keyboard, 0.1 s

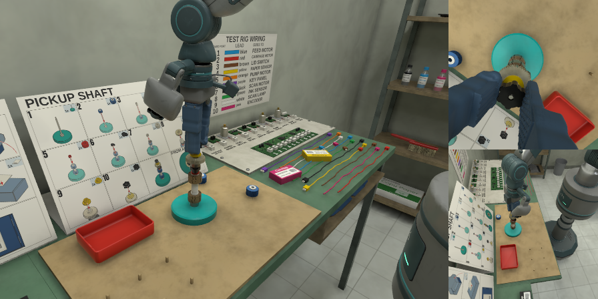R -50 264 588, -1 100 0, -31 0 -95, 24. Base. Camera 1248, 3 41 91, 100 -6 0

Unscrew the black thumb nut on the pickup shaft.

> d3 q12 x6
